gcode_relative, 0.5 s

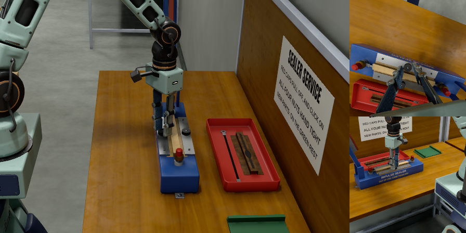R 429 207 96, 1 0 -100, -55 83 0, 32. Base. Camera 325 -1057 806, 9 88 -47, 100 -9 4

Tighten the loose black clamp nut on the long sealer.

G91 G1 X0.3 Y0.0 Z0.7 A-0.4 B0.1 C42.1 S33.2
